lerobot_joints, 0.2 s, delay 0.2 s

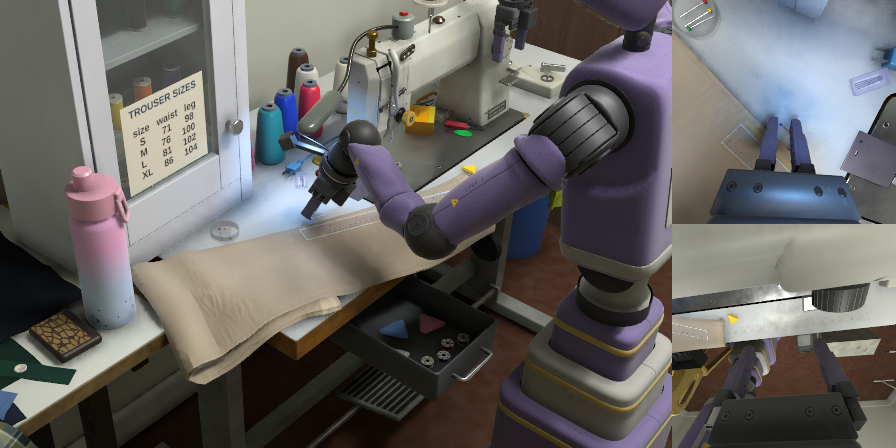R joints 98 58 -76 92 -89 105 -146, 397 -253 305, 0 0 -100, 0 -100 0, 68. L joints 41 29 -29 89 21 -85 41, 480 214 137, 46 14 -88, 30 -96 0, 14. Torso joints 286. Camera -397 1188 1020, 53 -63 -57, -76 -65 2
{"right_j1.pos": 98.3, "right_j2.pos": 57.6, "right_j3.pos": -75.8, "right_j4.pos": 91.8, "right_j5.pos": -89.1, "right_j6.pos": 104.9, "right_j7.pos": -145.6, "right_grip.pos": 100, "left_j1.pos": 40.8, "left_j2.pos": 29.0, "left_j3.pos": -28.5, "left_j4.pos": 89.3, "left_j5.pos": 21.1, "left_j6.pos": -84.6, "left_j7.pos": 40.7, "left_grip.pos": 20, "t1.pos": 286.0}

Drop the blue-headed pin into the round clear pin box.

{"right_j1.pos": 98.3, "right_j2.pos": 57.6, "right_j3.pos": -75.9, "right_j4.pos": 91.6, "right_j5.pos": -89.1, "right_j6.pos": 104.9, "right_j7.pos": -145.7, "right_grip.pos": 100, "left_j1.pos": 40.1, "left_j2.pos": 28.5, "left_j3.pos": -28.9, "left_j4.pos": 87.2, "left_j5.pos": 20.2, "left_j6.pos": -81.9, "left_j7.pos": 40.6, "left_grip.pos": 20, "t1.pos": 286.0}
